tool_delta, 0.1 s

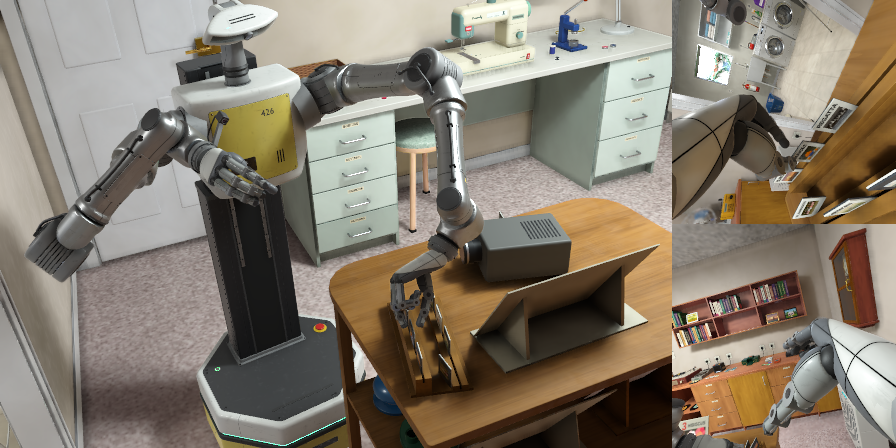R -175 543 1073, 85 46 -27, -5 -43 -90, 104, tips 9 -10 133, 25 112 135, 7 113 135, -11 113 131. L 84 853 1033, -5 84 -54, 99 11 8, 7, tips 16 -34 134, 17 -67 136, 7 -47 80, -11 -43 71. Base. Camera 955, -4 51 86, 100 8 0

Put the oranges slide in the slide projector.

R500500500500500500500 L506501509500500500501t500500499i500500500m500500500r500500500
